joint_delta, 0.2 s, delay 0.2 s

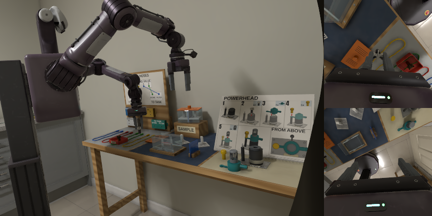R joints -41 146 44 84 -82 40 126, 535 -289 346, 0 0 -100, 0 -100 0, 110. L joints 103 26 -117 97 -67 9 38, 483 107 112, 0 0 -100, -85 53 0, 25. Torso joints 746. Base. Camera -26 -1108 412, 48 86 -15, 86 -50 -10

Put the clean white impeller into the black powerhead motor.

R499502499497500501498500 L540414488331477609312494 B500500500
